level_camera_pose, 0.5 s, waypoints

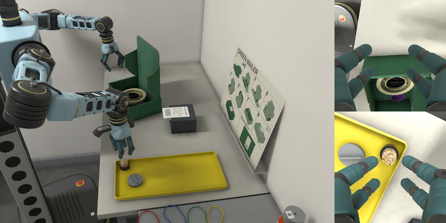R -171 741 788, 0 100 0, -49 0 87, 31, tips 18 -24 131, 19 24 131, -19 24 131, -19 -24 131. L -287 710 1394, 12 99 -6, 88 -7 47, 47, tips 18 31 131, 19 -32 131, -19 -32 131, -19 31 131. Base. Camera 1615, -1 59 81, 100 1 0
R457685447500600500451500587031t500500500i500500500m500500500r500500500 L428677598512599494588493547047t500500500i500500500m500500500r500500500 B500500500

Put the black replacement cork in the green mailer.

R458698446500600500450500587019t500504499i500494499m500495498r500505498 Lr500501500
